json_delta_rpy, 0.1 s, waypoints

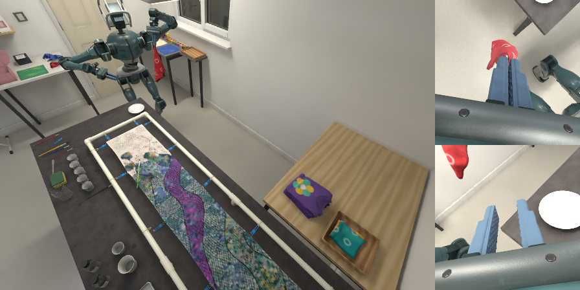R 362 -247 1017, 53 75 -40, 82 -58 1, 24. L 438 134 1236, 27 -32 -91, -76 -65 0, 2. Base. Camera 1999 -448 1830, -49 42 -76, 62 79 3

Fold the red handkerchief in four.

{"right": {"position": {"x": 0.2, "y": 0.7, "z": 0.1}}, "left": {"position": {"x": 0.1, "y": 0.8, "z": -0.5}, "rotation": {"roll": 0.1, "pitch": 0.2, "yaw": -0.7}}, "base": {"forward": 10.2, "left": 15.0, "turn_left": 0.4}}
